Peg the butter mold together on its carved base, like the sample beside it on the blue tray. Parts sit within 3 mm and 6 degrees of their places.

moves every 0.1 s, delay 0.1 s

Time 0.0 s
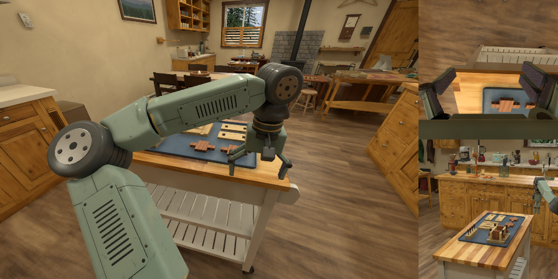C533 R531578328500600500402500521120e447542307

hold
R500497500
R500490500e500491500
R500482500e500482500
R500476500e500476500
R500475500e501477500
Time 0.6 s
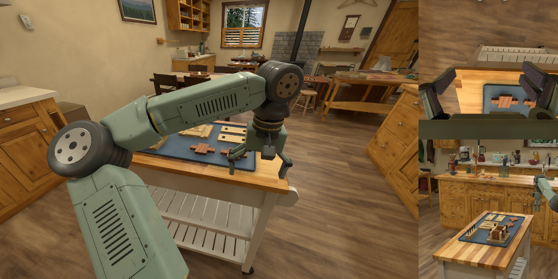C532 R531577328500600500402500521120e447542307

R500476500e501478500
R500481500e500480500
R500490500e499485500
hold
R500500500
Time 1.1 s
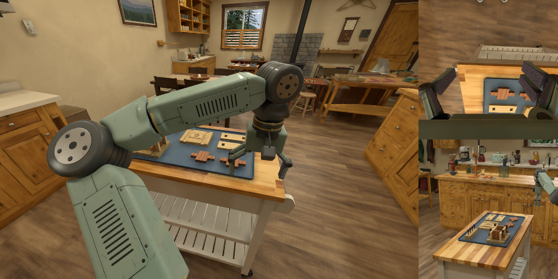C532 R531578328500600500402500521120e447542307

hold
hold
hold
B501502500
B504506500
B507512500
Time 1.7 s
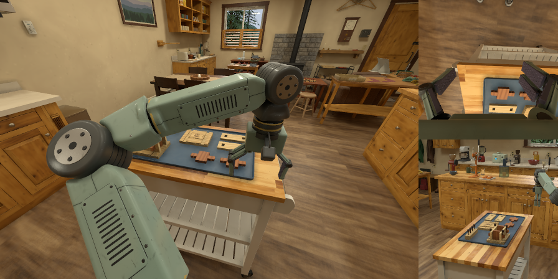C532 R531578328500600500402500521120e446542307

B511518500
B514523500
B517528500
B520533500
B522536500
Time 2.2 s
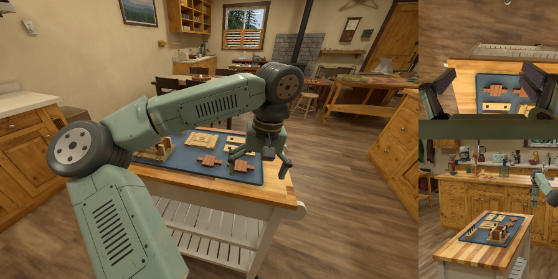C532 R531578328500600500402500521120e445542308

B524539500
B525541499
B526543499
B526543500
B525542500
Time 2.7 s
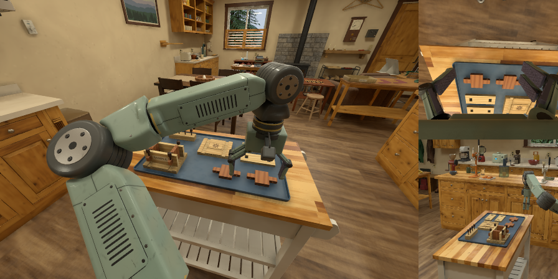C533 R531578328500600500402500521120e445542308

B524540500
B523538500
B522536500
B519532500
B517528500
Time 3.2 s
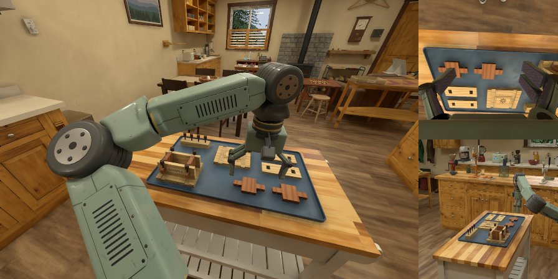C533 R531578328500600500402500521120e446542308

B514523500
B510516500
B506511500
hold
hold
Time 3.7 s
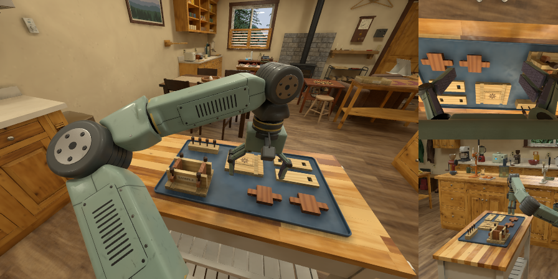C533 R531578328500600500402500521120e447542306

hold
hold
hold
hold
hold
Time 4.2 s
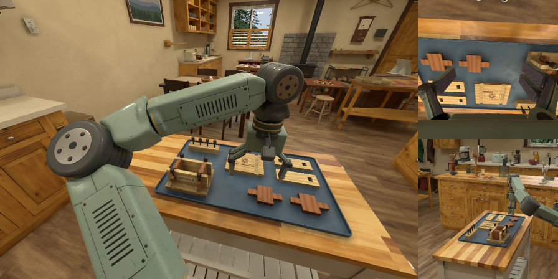C532 R531578328500600500402500521120e447542307

R505494497496496499500
R512486493491492497500
R522474487484486496500
R531463482478481495500e524493514
R534455480475480495500e528497518
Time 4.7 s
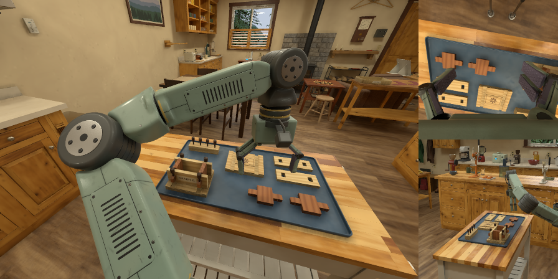C532 R539567323507598479400508501120e454538310

R534450479474481495500e529502521
R532446479474484497500e530502520
R529445479474487498500e531506521
R524444480474490499500e532508520
R521441480473492499500e533508518
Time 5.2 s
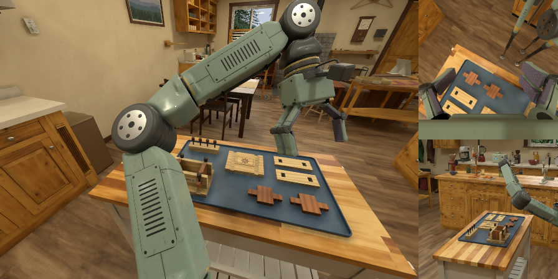C533 R555539312522578442405504470120e470539320

R516440481473496499500e533506515
R512439482473499500500e534507514
R506436484471503501500e539511516
R499437487470507502500e538510513
R491439493468513504500e542514512
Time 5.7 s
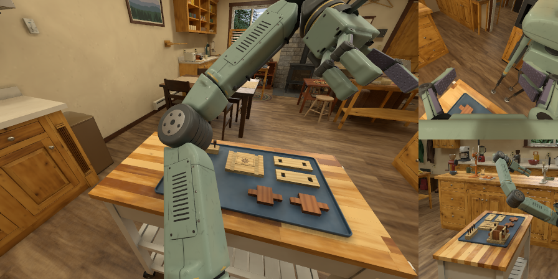C533 R560506303519541411405486473120e490543327

R484445500469518506500e543517511
R478453508470524508500e549523511
R473463514474529509500e547523508
R469477518480533509500e548526506
R466488520487536508500e551529503
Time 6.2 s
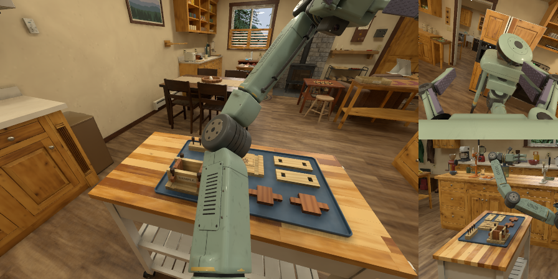C533 R548484308474496403408469526120e513552331

R468501520495534505500e560535497
R470509519501531502500e561532491
R472516519504529499500e556528486
R473523518507527496500e559525478
R475530518509525493500e556522474
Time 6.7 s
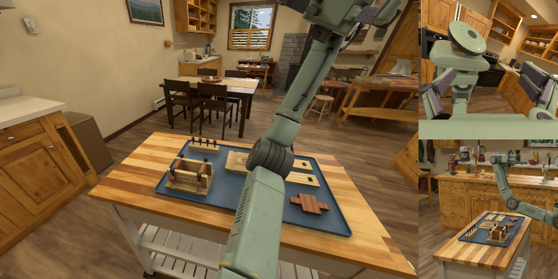C533 R532489318428497431436465569120e543567325

R478537519512523491500e554517468
R479546520514522487500e555512461
R483555519516520484500e553508456
R488562517517516481500e548506451
R493566514518513479500e543499450
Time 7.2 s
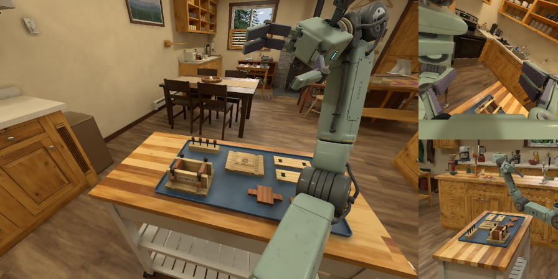C533 R522513327411529464454458578120e569573305

R499568510519509477500e536496451
R504568506520505475500e530494451
R509567503520501473500e524491454
R513564500520498471500e520487454
R518562497520494469500e517478449
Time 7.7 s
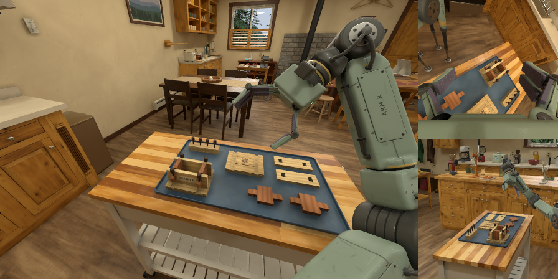C533 R525548331434574488439456566120e584570280

R521557495519490469500e513470444
R525553493517487468500e507464443
R527546492515484468500e500460447
R526536492512483471500e494462454
R523529493509485475500e494474466
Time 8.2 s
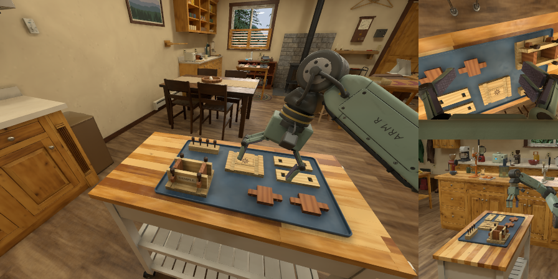C532 R538575327485599504408485537120e586552253

R517519495506489482500e497490482
R510510497503493490500
R504504499501497496500
hold
hold
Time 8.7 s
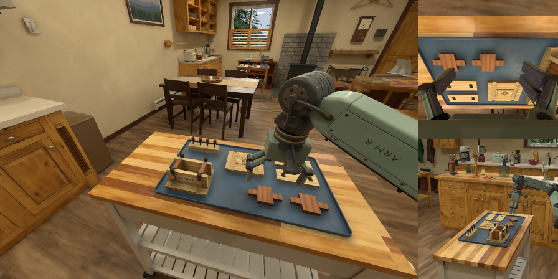C532 R543580325502600508403500525120e586550248

R499504500500500500460
R500510500500500500460
R500520500500500500460
R500527500500500500460
R500531500500500500460
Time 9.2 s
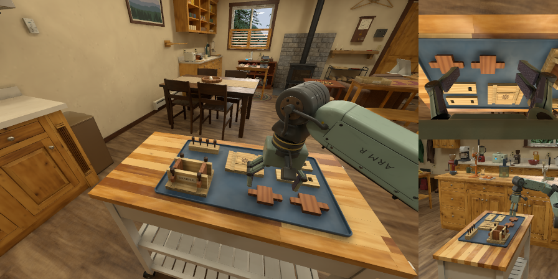C532 R542588325502600508403500525101e587554247

R501532499500500500463
R500530499
R500527500e503511497
R500521500e502508497
R500515500e502506497
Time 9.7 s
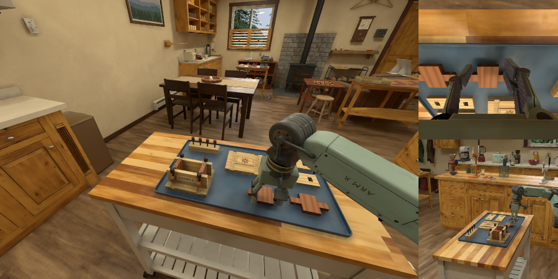C533 R543603325503600508403500525064e589561246

R500509500
R500505500
R500502500
hold
R500500500500500500481
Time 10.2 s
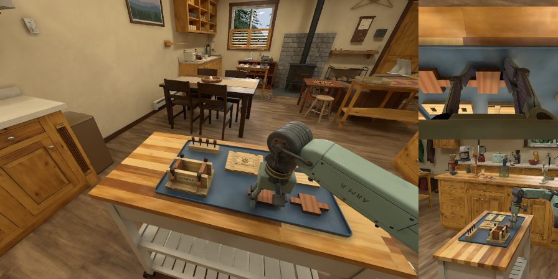C532 R543606325502600508403500525064e589562246

hold
hold
hold
hold
hold
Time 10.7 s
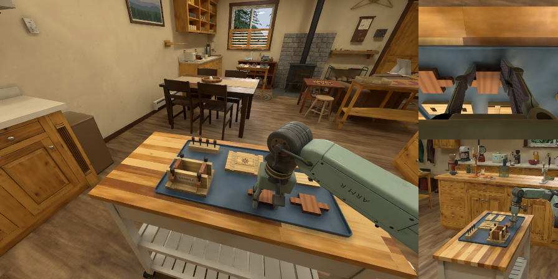C533 R543606325503600508403500525049e589562246

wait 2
R500496500500500501500
R500492500499500502500
R500484500494502505500
R499478500488503508500e494478512
R496475504482504513500e491471522
R493475511479505516500e491480535
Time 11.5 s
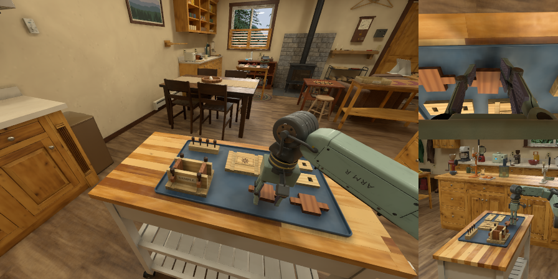C533 R542598325493600496404494528049e587555251

R489478525477506518500
R484482537477506517500
R480483544477506517500
R479485545479507516500e476507566
R480487544481511515500e474502556
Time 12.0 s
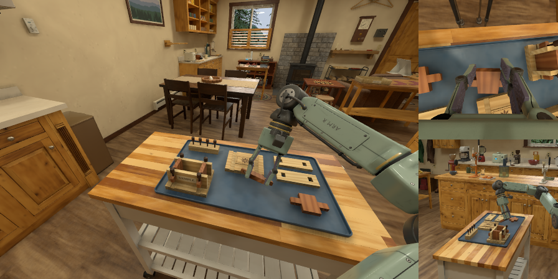C533 R535587342460582460413479544049e579555284

R483491538484515512500e478498537
R486495532488522509500e490502516
R488498528491528506500e501504501
R490500526492530505500
R490500524492530504500
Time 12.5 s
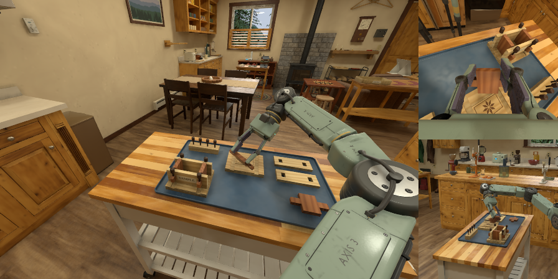C533 R527583361431562463440479577049e574556293

R490500525492532504500
R490500525492532504500
R491501524492531504500
R492502522492530504500
R495505517493528504500
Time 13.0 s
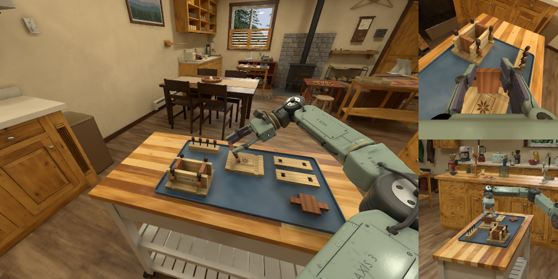C533 R522583374415553497491490599049e579557284

R497509511494525503500
R499510505495518502500
R500507501497512501500
R501504499
R500502499500502500500
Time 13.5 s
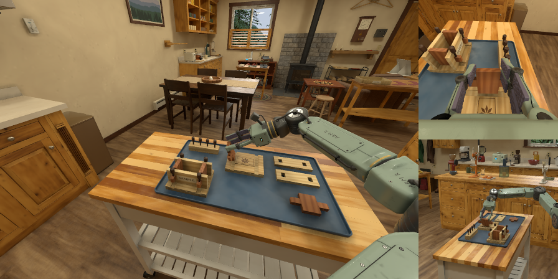C533 R520587378416550522524499597049e583556275

hold
R500500500
hold
R500501500e499497500
R500502500
R501504500500500501500
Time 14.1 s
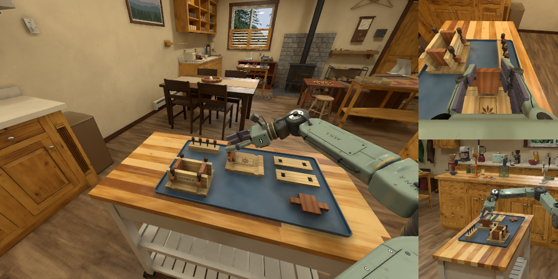C533 R520587378416550522525499597049e583555275

R502505500501500502500
R504505500502500505500
R505503499502500509500
R506502498502500512500
R507501498503500513500
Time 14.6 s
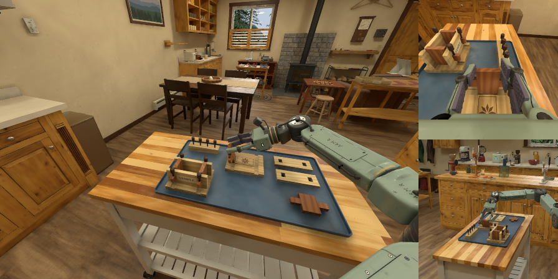C532 R522589378412541523525499597049e585564273

R508501498504500514500
R508502498504500514500
R508503498503500514500e504531495
R507503498503500513500e502525498
R505502498503500509500
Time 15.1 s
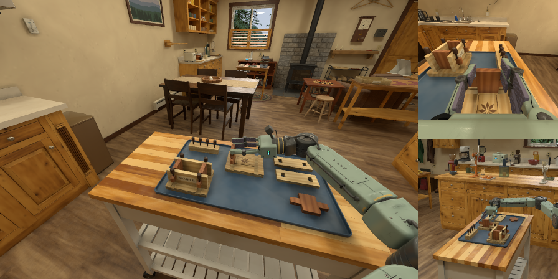C533 R526590376405516525525499597049e588580271

R504502499502500506500
hold
hold
hold
R500501500500500499511
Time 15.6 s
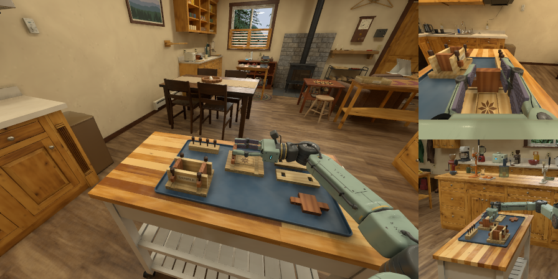C532 R528590376404508526526499597049e588583270

hold
hold
R499499500
hold
hold
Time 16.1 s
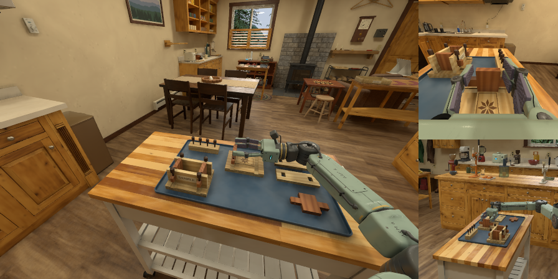C532 R528590376404509526526499597060e588583270

R502500499
R506500498
R512499495501498499500
R519498489502496496500
R524498480505492490504
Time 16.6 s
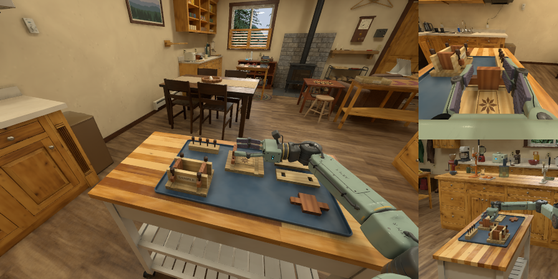C533 R531590374403510524524498597060e589582269

R526499470509487484500
R527499464512483479500
R529499460514481477500e500471494
R528499459514480476500e499469490
R528499460514480476500e499471488
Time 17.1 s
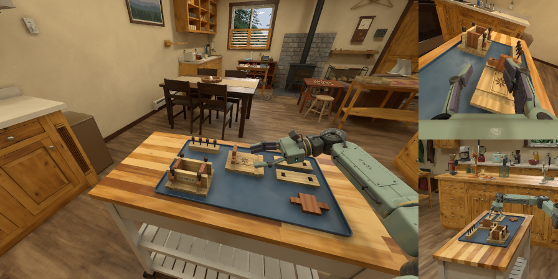C533 R545590357408539504493476597064e589570265

R529499460514480476500e498471482
R530498459514480476500
R530499458513480476500
R529499460513480476500
R530499460514479475500
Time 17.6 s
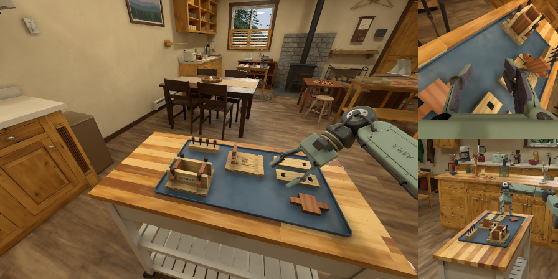C532 R561589335435575490449466579064e588558252

R530498461514480476500e495482460
R527501465514480476500
R522506472513480476500
R514512483513481477500
R508517492513482478500
